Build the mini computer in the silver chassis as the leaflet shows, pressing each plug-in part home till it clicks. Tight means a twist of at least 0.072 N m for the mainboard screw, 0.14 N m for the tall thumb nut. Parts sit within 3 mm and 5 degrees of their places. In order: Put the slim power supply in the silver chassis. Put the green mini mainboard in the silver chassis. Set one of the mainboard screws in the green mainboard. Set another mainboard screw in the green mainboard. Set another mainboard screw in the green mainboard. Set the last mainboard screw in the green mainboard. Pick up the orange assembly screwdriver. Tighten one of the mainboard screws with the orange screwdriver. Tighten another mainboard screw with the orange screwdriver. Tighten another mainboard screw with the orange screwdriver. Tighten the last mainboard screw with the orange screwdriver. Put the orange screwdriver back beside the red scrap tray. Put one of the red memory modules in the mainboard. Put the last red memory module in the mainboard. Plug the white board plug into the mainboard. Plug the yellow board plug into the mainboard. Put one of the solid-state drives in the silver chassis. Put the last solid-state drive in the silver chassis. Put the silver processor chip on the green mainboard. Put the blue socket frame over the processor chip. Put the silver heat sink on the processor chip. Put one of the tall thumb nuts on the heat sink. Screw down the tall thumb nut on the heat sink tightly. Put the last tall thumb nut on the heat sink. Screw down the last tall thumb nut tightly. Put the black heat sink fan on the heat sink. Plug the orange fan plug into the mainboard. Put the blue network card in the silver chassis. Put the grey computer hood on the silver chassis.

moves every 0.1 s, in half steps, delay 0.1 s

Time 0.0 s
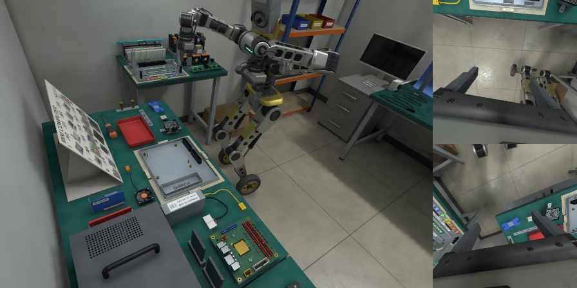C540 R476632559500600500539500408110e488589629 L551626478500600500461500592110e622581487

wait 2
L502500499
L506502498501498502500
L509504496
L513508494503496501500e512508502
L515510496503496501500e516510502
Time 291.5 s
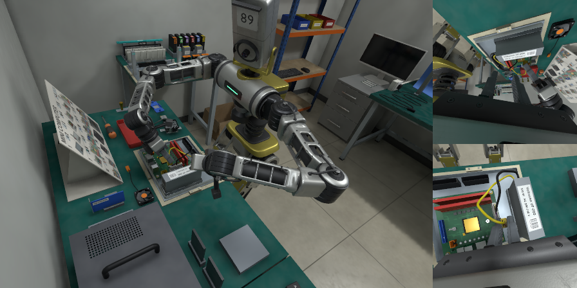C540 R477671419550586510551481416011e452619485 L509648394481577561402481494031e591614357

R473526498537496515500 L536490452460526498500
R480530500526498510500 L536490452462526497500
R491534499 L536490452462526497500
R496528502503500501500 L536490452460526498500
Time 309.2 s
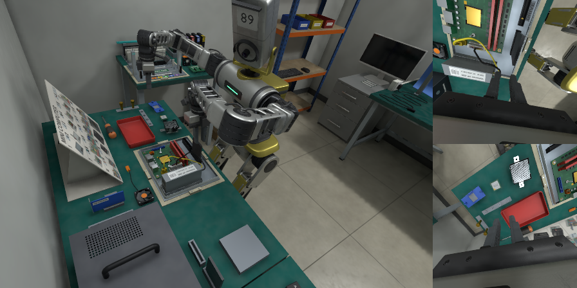C540 R440642508500600500530500404020e461606574 L506656431508599487584500554020e531592373

L515504398503500501500
L515504398503500503500
L517506397e604518453
L517506397501500502500e603518462
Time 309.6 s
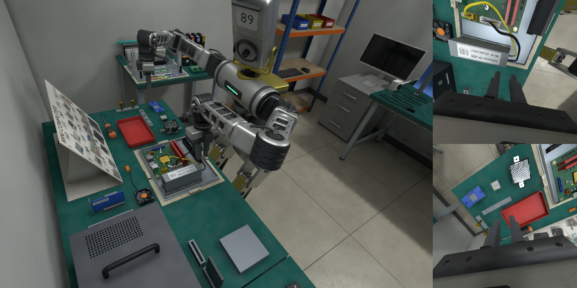C540 R440642508500600500530500404020e461606574 L509657409507599490584500554020e553596360

L515504398503500501500e597518473
L514504396503500501500
L516504395503500503500
L517504397
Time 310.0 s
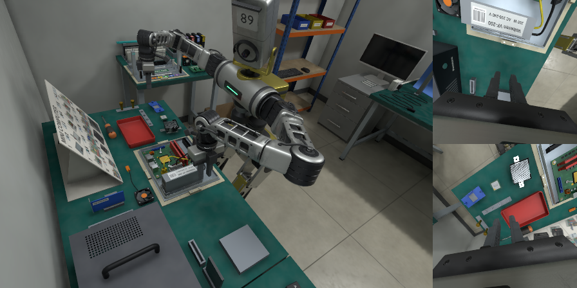C540 R440642508500600500530500404020e461606574 L513658386505600493584499554020e573601356

L517504397501500502500
L515504398501500502500
L514504396503500503500
L516504395
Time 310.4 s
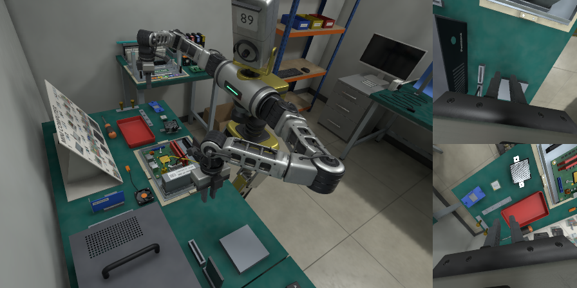C540 R440642508500600500530500404020e461606574 L516659364503600495584500554020e586605356

L517504397503502501500
L515504398503502501500e514500503
L515504398502500504500e507498501
L515502398502500504500
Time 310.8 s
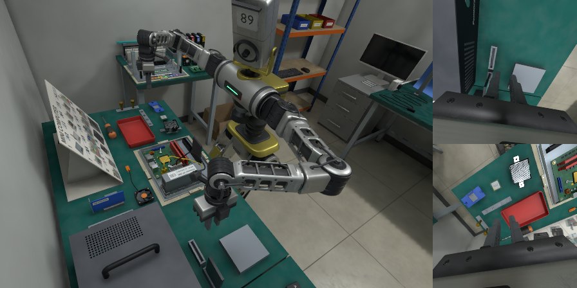C540 R440642508500600500530500404020e461606574 L520660341502600498584499554020e590606357

L515504402
L510504413501500502500
L507502436501500502500
L505500461
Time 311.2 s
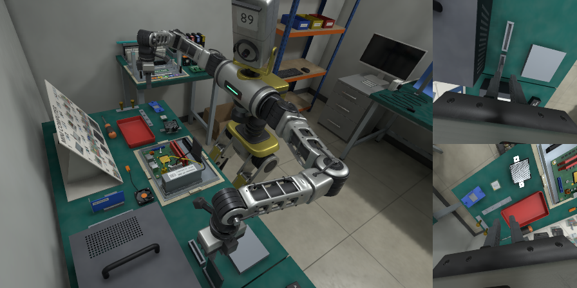C540 R440642508500600500530500404020e461606574 L523661323501600500584500554020e587607356

L501500482
hold
L497500499500500500500
hold
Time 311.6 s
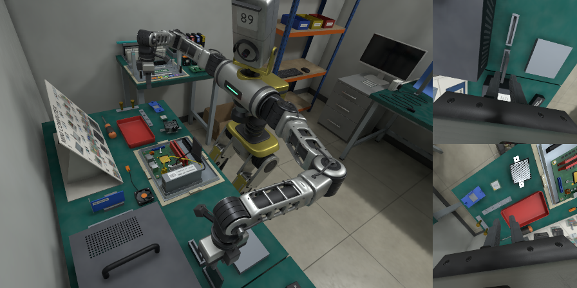C540 R440642508500600500530500404020e461606574 L523661320500600500584500554020e586607356

L500500500
hold
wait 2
L500514500
L500530500
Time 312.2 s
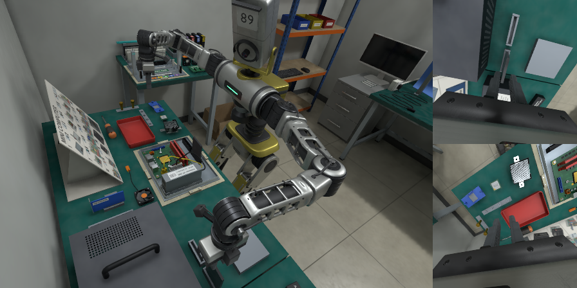C540 R440642508500600500530500404020e461606574 L523662320500600500584500554020e586607356

L502542499
L502544499501500502500
L500536500
L500524500
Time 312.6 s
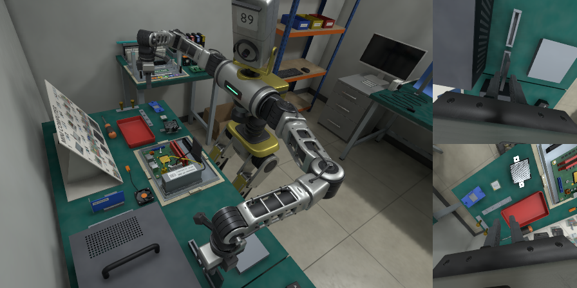C540 R440642508500600500530500404020e461606574 L523670320500600500584500554020e586610356

L498512501
hold
L500500500
L500500500500500500479
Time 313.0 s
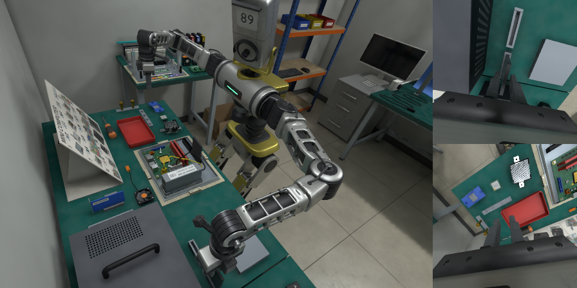C540 R440642508500600500530500404020e461606574 L523672320500600500584500554020e586610356

hold
hold
hold
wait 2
L500474500e501484502
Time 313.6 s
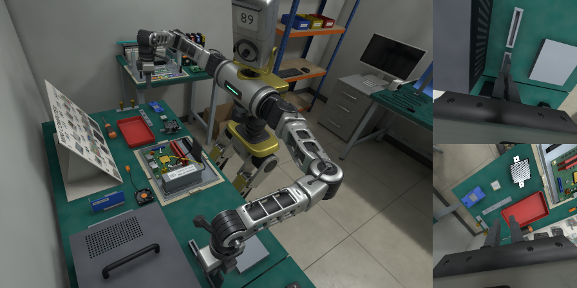C540 R440642508500600500530500404020e461606574 L523672320500600500584500554005e586610356

L500446500
L501416502
L501402502499500498500
L501394506
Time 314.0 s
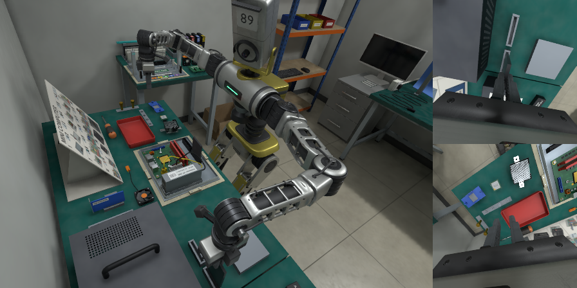C540 R440642508500600500530500404020e461606574 L523656320500600500584500554005e586605356

L495398518
L489428550
L482462584
L479486603e512492503
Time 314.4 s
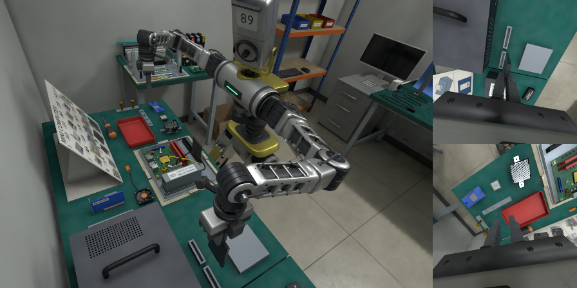C540 R440642508500600500530500404020e461606574 L521640331500600499584500554005e586602357

L477496608
L477500608
L477502608
L478504610
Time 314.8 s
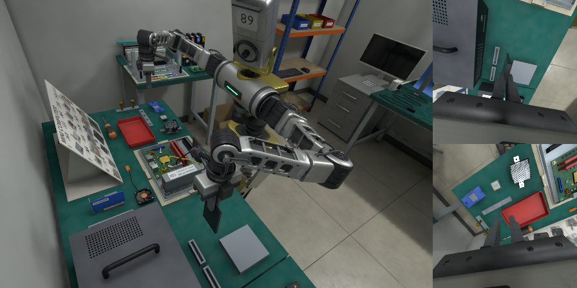C540 R440642508500600500530500404020e461606574 L516639354501600499584500554005e586600357

L476502611
L475502609e465480500
L475502609e457474501
L476502611e449476502
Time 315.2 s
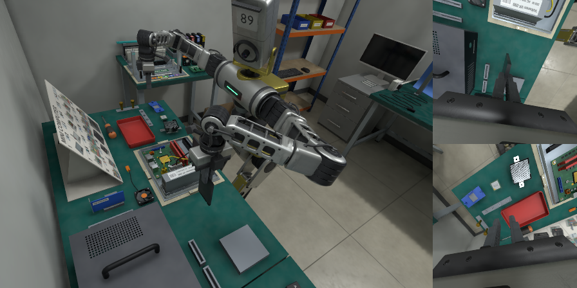C540 R440642508500600500530500404020e461606574 L511639377501600499584500554005e579597357

L476502611e440474506
L477500608
L477498608
L477500608
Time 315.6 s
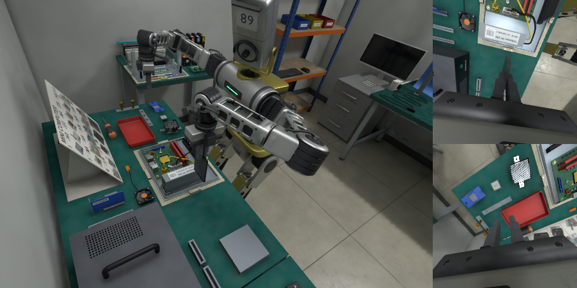C540 R440642508500600500530500404020e461606574 L506639401501600499584500554005e564591359

L477502608e417470529
L477500608e414466539
L477500608e414468548
L477500608e415472556
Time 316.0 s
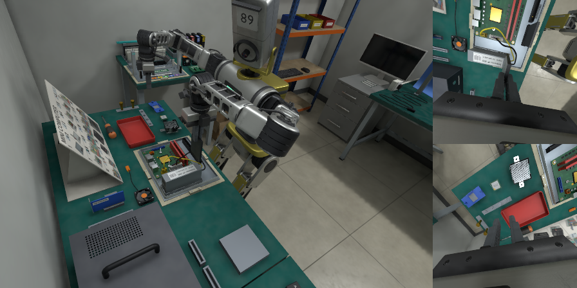C540 R440642508500600500530500404020e461606574 L501640424501600499584500554005e545584367

L475500609e417474564
L477498608e422476571
L477500608e427480577
L476502606e433486583
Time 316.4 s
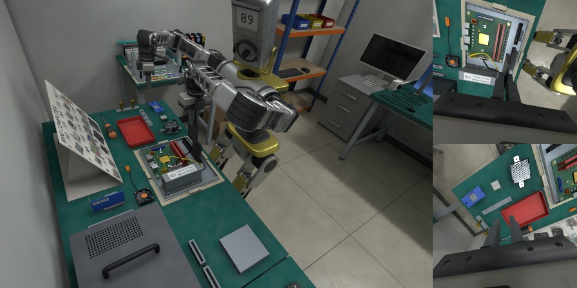C540 R440642508500600500530500404020e461606574 L496640448501600499584500554005e527579383

L476510602e440492583
L482536580
L490564552
L495578524
